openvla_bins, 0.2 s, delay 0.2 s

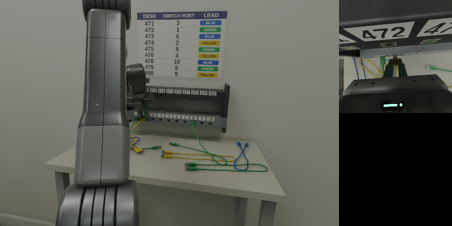R -119 17 961, 6 77 64, 98 7 -18, 12. Base. Camera 1144, 3 -98 -22

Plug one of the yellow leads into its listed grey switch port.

128 127 131 128 128 128 0 128 128 128
